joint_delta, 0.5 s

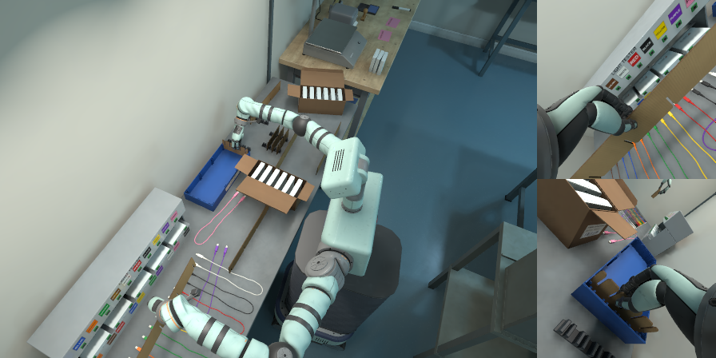R joints 68 54 -44 42 144 -103 -55, 599 -351 72, 3 4 -100, 13 99 5, 0, tips 13 34 105, 20 46 106, 5 46 105. L joints 63 102 -48 91 120 -69 23, 516 483 242, 0 0 -100, -99 10 0, 0, tips 12 -34 104, 19 -45 106, 5 -44 106. Torso joints 237. Base. Camera 156 661 1348, 15 -56 -81, -95 -31 3

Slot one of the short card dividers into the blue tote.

R495493502492494507488502t500498500i500501500m500501500 L500500500500500500500501t500491497i500504498m500505498
